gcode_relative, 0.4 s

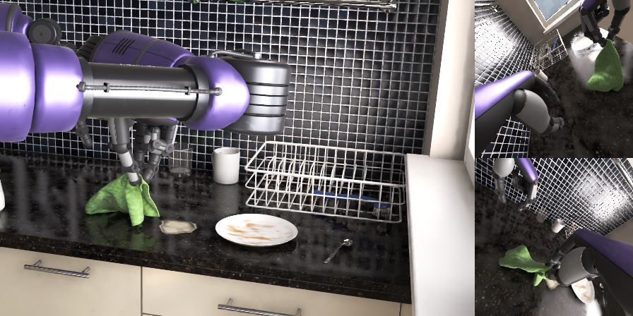R 593 226 139, 6 3 -100, 89 44 7, 0, tips 26 66 219, 42 90 220, 12 91 220, -17 75 98, -39 74 89. L 626 577 135, 0 0 -100, -87 50 0, 45, tips 26 -47 218, 41 -117 220, 11 -117 219, -17 -70 115, -37 -69 104. Camera -12 -1170 614, 52 81 -27, 85 -53 4

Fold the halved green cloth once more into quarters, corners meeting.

T1 G91 G1 X-0.6 Y-31.8 Z-28.0 A0.2 B0.1 C2.2 S0.0
